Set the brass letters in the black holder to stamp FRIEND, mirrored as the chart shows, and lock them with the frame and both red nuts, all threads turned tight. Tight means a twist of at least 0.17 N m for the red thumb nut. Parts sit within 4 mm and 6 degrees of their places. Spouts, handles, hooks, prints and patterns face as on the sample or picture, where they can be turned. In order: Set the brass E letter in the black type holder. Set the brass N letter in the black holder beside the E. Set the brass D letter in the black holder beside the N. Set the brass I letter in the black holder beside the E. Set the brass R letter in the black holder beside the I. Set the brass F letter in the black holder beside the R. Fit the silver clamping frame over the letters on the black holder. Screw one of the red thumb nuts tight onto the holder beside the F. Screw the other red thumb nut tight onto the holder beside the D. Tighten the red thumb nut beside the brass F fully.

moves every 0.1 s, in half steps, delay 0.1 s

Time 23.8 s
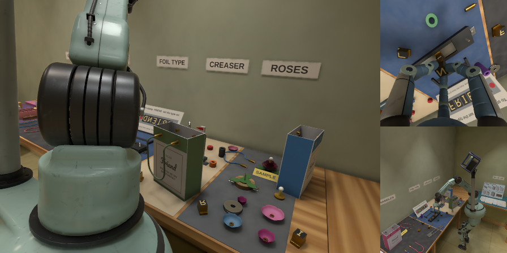C518 R422570474496599514509487599018t500480646i510506643m483510646e451457395

R478550531475498491500
R489544515488500496500
R498530505
R502514499
R500504500502500499500
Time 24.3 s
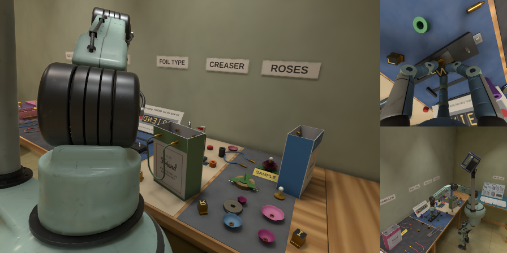C518 R418581479501600496508503600018t500480646i510506643m483510646e444480408

hold
hold
hold
R502500499500498500500i496497497m513486491
R504504498499496498500
R504506498499496498500
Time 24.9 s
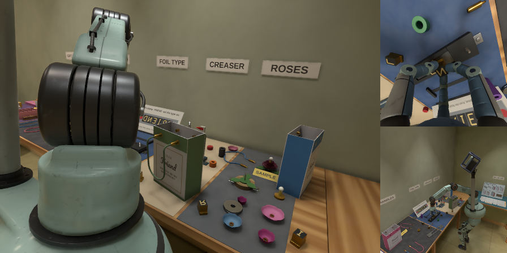C518 R418581479501600497508503600018t500480646i510506643m483510646e444480408

R504508498499496498500
R504508498501496497500
R504506498501496497500
R501504497499496498500
R502504499t499513494i496498499
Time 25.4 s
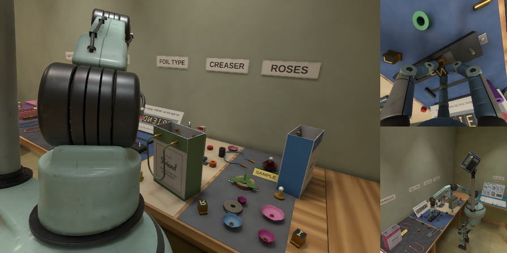C518 R419583479503600497504503600018t500480646i510506643m483510646e444481408

R500504500
R500504500
R500506500
R500508500
R500508500
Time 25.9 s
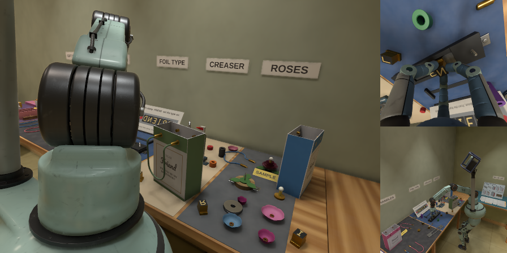C518 R419585479504600497503503600018t500480646i510506644m483510646e444482408

R500506500
R500506500
R500508500
hold
hold
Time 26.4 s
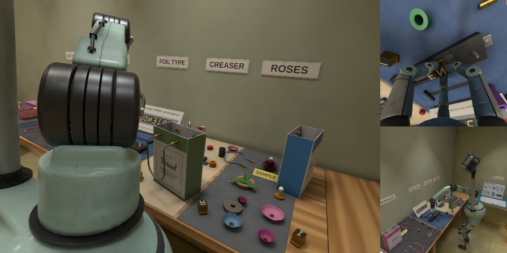C518 R419587479504600497503503600018t500480646i510506644m483510646e444483409

R500500500t499512494i497497498m512486491
hold
hold
hold
R500502500t499510496i498499499m510491494
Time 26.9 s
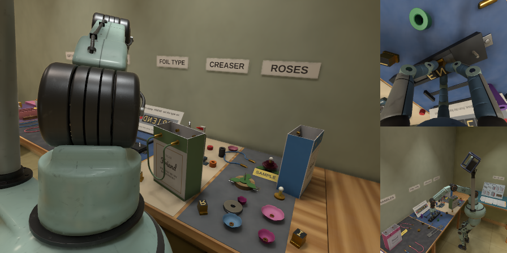C518 R419587479504600497503503600018t500479646i511506644m483509646e444483409

Rt500503499i499500500m503496499
R500492500t500499500i501501500m499500500
R500478500t500497500i503502500m497501500
R502450495t500495500i504502500m496502500
R506428489505500502500t500492500i511506502m493504500
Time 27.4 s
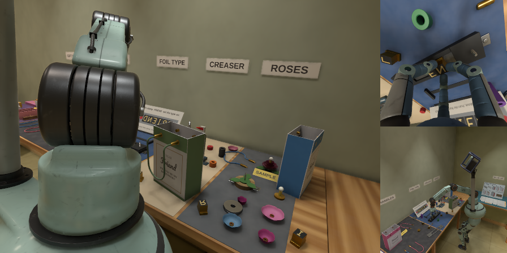C518 R419581478504600497503503600025t500476646i513507644m481511646e444479407

R515430470520502507500t500495500i511506502
R527442450534502514500i509505501
R536456431541500515500i505503501
R547472415543502515500
R550486403531502511500
